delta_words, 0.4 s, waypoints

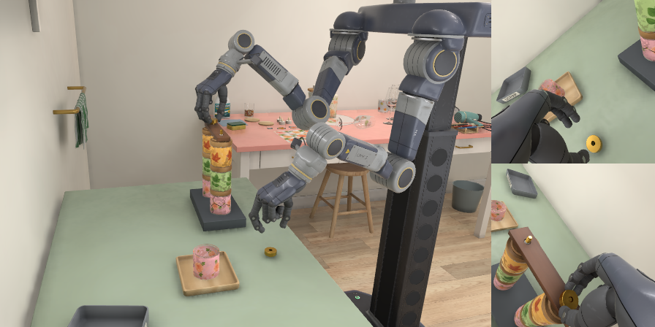R -87 271 1207, 0 100 1, -75 0 -66, 21, tips 16 28 124, 23 64 125, 6 65 125, -10 41 59, -21 40 53. L 76 459 911, 1 100 4, 96 -2 27, 40, tips 15 -19 124, 24 -74 126, 6 -74 125, -10 -41 66, -21 -39 59. Base. Camera 1344, 1 32 95, 100 -3 0

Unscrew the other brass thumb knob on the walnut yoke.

R left 2 ccw 45 close 15t497516496i499494498m500493497r500501498l500501499 L left 1 tipaway 0 open 1t499500500i500500500m500500500r500500499l499500500 B500500500
